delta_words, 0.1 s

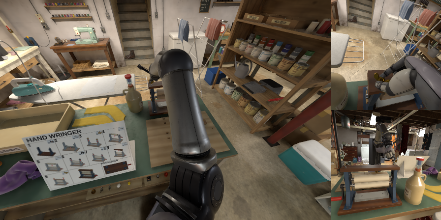R -97 404 662, -45 87 21, 42 0 91, 4, tips 13 27 104, 13 48 106, 5 38 52, -9 37 46. Base. Head -56 46. Camera 682, 0 72 70, 100 0 0

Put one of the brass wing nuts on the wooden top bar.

R right 1 down 1 tipaway 0 close 4t502512496i502487495m500499500r500500500 B500500500
